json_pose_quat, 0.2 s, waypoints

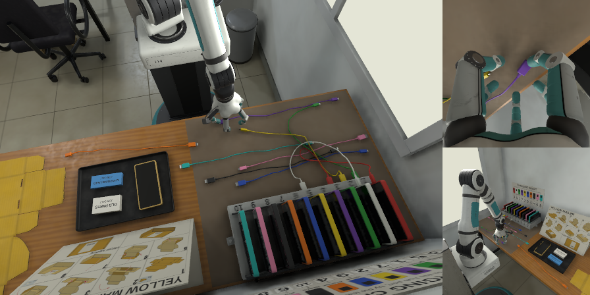R 374 169 844, 0 12 -99, -95 31 3, 73, tips 0 -45 146, 42 -13 145, 26 36 146, -26 36 147, -43 -14 146. Base. Camera 803 66 1599, -38 6 -92, 20 98 -2
{"arm": {"position": [0.374, 0.169, 0.844], "rotation": [0.037, -0.585, 0.809, 0.047], "gripper": 0.073, "thumb": [0.000, -0.045, 0.146], "index": [0.042, -0.013, 0.145], "middle": [0.026, 0.036, 0.146], "ring": [-0.026, 0.036, 0.147], "little": [-0.043, -0.014, 0.146]}, "base": [0.000, 0.000, 0.000]}

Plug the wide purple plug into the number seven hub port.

{"arm": {"position": [0.373, 0.170, 0.838], "rotation": [0.037, -0.585, 0.809, 0.049], "index": [0.042, -0.014, 0.147]}}
